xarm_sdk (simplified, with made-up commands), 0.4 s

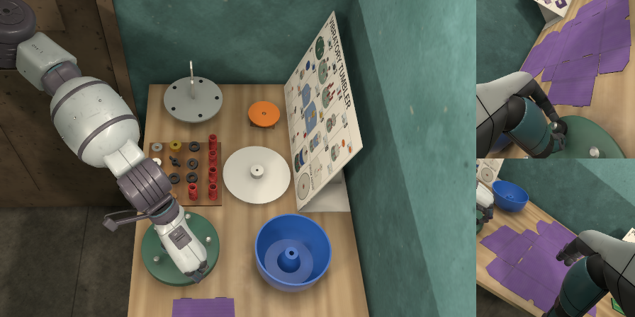R 563 -149 207, 0 -1 -100, 100 0 0, 119, tips 21 -14 152, 30 130 154, 6 130 154. L 719 150 47, 11 8 -99, -61 80 0, 11, tips 22 -36 153, 23 -80 154, 9 -56 79. Base. Camera 756 -258 1098, 7 55 -83, 100 -8 3
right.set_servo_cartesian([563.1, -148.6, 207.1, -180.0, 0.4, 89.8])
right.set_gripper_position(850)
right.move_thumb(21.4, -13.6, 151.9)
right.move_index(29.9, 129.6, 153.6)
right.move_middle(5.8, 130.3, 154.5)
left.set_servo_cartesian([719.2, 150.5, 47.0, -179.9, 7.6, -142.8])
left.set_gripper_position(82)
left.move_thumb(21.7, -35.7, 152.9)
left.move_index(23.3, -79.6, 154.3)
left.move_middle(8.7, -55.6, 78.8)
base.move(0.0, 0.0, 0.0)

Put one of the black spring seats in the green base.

right.move_thumb(21.2, -13.5, 151.9)
right.move_index(30.0, 129.5, 153.6)
right.move_middle(5.7, 130.2, 154.5)
left.set_servo_cartesian([719.2, 150.2, 47.3, -179.9, 7.6, -142.8])
left.set_gripper_position(101)
left.move_thumb(21.4, -33.2, 153.1)
left.move_index(23.2, -81.5, 154.7)
left.move_middle(8.7, -54.8, 79.5)
base.move(0.0, 0.1, 0.0)
